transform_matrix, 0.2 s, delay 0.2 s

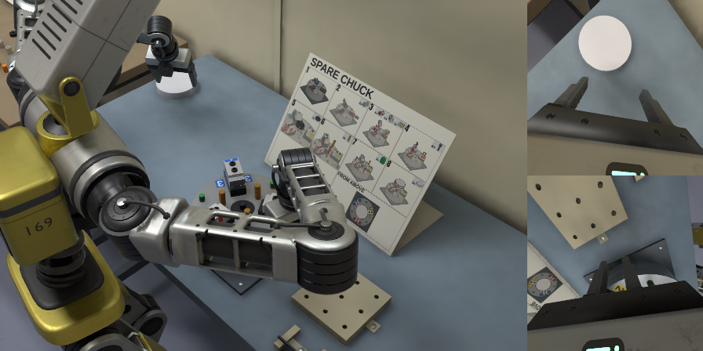R 360 -220 102, 0 0 -100, -100 9 0, 26. L 453 447 94, 27 27 -93, 70 -72 -1, 92. Base. Camera -145 -853 1032, 41 61 -68, 82 -57 -1
right matrix: -0.090 -0.996 0.004 0.360 -0.996 0.090 -0.004 -0.220 0.003 -0.005 -1.000 0.102; gripper: 0.026
left matrix: 0.667 0.696 0.266 0.453 0.642 -0.718 0.268 0.447 0.378 -0.009 -0.926 0.094; gripper: 0.092
base: 0.000 0.000 0.000

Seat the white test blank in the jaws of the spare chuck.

right matrix: -0.090 -0.996 0.003 0.360 -0.996 0.090 -0.004 -0.220 0.004 -0.003 -1.000 0.102
left matrix: 0.347 0.928 0.134 0.495 0.857 -0.372 0.356 0.555 0.380 -0.009 -0.925 0.076
